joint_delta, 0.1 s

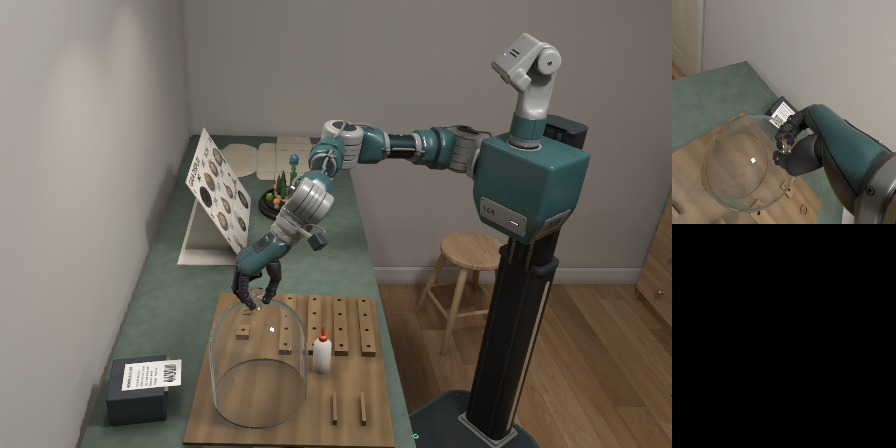R joints 98 22 -96 66 64 -74 66, 735 -83 258, 0 0 -100, 96 -29 0, 14, tips 15 32 124, 24 61 125, 6 60 125, -10 42 56, -22 42 51. Torso joints 705. Base. Camera 1236 729 965, -57 -67 -49, -78 62 6

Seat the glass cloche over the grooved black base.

R523497517491516477479486t501520494i498491497m499488494r500500500l500500500 B500500500
